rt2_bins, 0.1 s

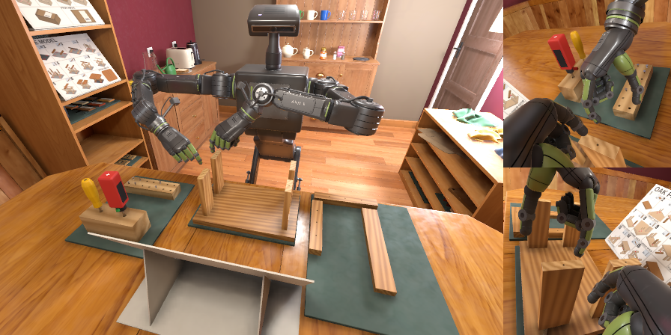R 385 -214 943, -27 33 -90, 60 79 11, 45, tips 13 6 122, 15 87 122, 7 44 74, -10 40 66, -21 39 60. L 365 -106 994, -19 -26 -95, -74 67 -3, 49, tips 15 -2 124, 15 -88 126, 6 -44 74, -10 -41 66, -21 -39 59. Base. Camera 1055 164 1397, -81 -20 -56, -24 97 0

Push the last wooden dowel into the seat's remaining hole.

0 132 129 112 128 128 128 134 128 128 128 128 128 128 128 128 128 128 128 128 128 128 128 128 127 128 134 127 138 122 128 128 128 128 128 128 128 128 128 128 128 128 128 128 128 128 128 128
